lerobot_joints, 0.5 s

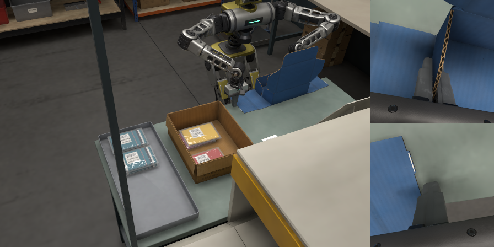R joints 108 57 -124 104 95 -70 43, 433 -289 19, 1 0 -100, 2 -100 0, 0. L joints 89 40 -105 121 50 -75 91, 453 128 22, 50 1 -86, 3 -100 0, 3. Torso joints 326. Base. Camera 1684 -1149 1200, -68 31 -66, 42 91 0
{"right_j1.pos": 108.0, "right_j2.pos": 56.7, "right_j3.pos": -123.6, "right_j4.pos": 104.1, "right_j5.pos": 95.4, "right_j6.pos": -69.6, "right_j7.pos": 42.6, "right_grip.pos": 0, "left_j1.pos": 89.0, "left_j2.pos": 40.3, "left_j3.pos": -105.1, "left_j4.pos": 121.0, "left_j5.pos": 50.0, "left_j6.pos": -75.5, "left_j7.pos": 91.0, "left_grip.pos": 2, "t1.pos": 325.6, "forward.pos": 0.0, "left.pos": 0.0, "turn_left.pos": 0.0}

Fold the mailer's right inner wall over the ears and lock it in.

{"right_j1.pos": 104.6, "right_j2.pos": 55.9, "right_j3.pos": -120.1, "right_j4.pos": 104.1, "right_j5.pos": 93.8, "right_j6.pos": -70.6, "right_j7.pos": 44.5, "right_grip.pos": 0, "left_j1.pos": 87.9, "left_j2.pos": 40.0, "left_j3.pos": -105.9, "left_j4.pos": 120.4, "left_j5.pos": 48.4, "left_j6.pos": -74.6, "left_j7.pos": 91.5, "left_grip.pos": 4, "t1.pos": 326.8, "forward.pos": 0.1, "left.pos": 0.1, "turn_left.pos": 0.0}
